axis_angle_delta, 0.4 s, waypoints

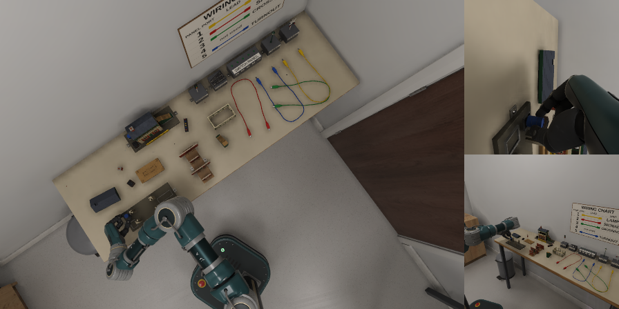R 568 -119 33, 7 -71 -70, 100 7 3, 3, tips 15 35 124, 16 61 125, 7 45 63, -10 43 56, -22 41 51. Base. Camera 276 -451 1277, 6 -9 -99, -84 -54 0

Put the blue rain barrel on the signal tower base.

position: 0.0 0.1 -0.5; rotation: 0.11 0.10 0.99 0.8; gripper: 0.0; thumb: 0.2 1.3 -0.4; index: 0.1 -1.0 -0.3; middle: 0.0 0.0 0.0; ring: 0.0 0.0 0.0; little: 0.1 -0.1 0.0
base: 0.0 -0.1 0.0
